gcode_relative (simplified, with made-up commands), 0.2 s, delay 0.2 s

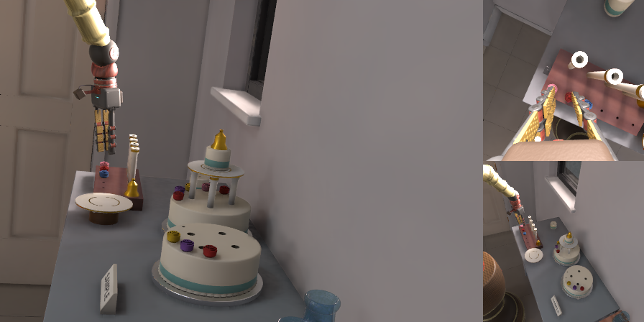R 558 173 112, 14 -1 -99, 10 -100 2, 34. Base. Camera -105 -1398 509, 58 78 -22, 81 -56 15

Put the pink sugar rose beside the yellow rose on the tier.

G91 G1 X0.6 Y1.7 Z-7.7 A0.0 B0.0 C0.2 S33.8
